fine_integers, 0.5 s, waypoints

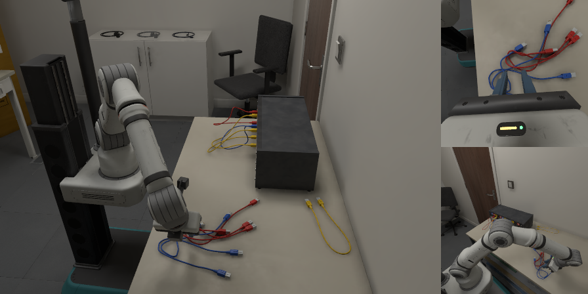R 418 -389 60, -1 51 -86, 100 1 -1, 29. Base. Camera 629 -1067 745, -13 85 -51, 99 15 -1
41807,-38852,6022,-19044,-19260,-5185,2934,0,0,0

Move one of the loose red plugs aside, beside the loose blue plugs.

43987,-32635,12288,-25510,-13584,-5460,3049,-1,1,0
